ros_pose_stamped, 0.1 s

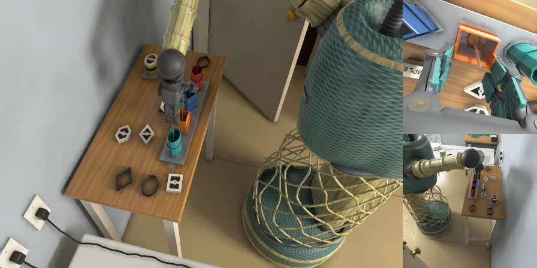R 634 -25 930, 0 1 -100, 21 98 1, 55. Base. Camera 539 725 1811, 0 -60 -80, -100 -1 1
pose: {position: {x: 0.6344, y: -0.0252, z: 0.9303}, orientation: {x: 0.107, y: 0.994, z: 0.003, w: 0.000}}
gripper: {position: 0.0551}
base: {forward: 0.0000, left: 0.0000, turn_left: 0.000}

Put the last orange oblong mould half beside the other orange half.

pose: {position: {x: 0.6353, y: -0.0247, z: 0.9261}, orientation: {x: 0.107, y: 0.994, z: 0.003, w: 0.000}}
gripper: {position: 0.0494}
base: {forward: 0.0001, left: 0.0000, turn_left: 0.000}
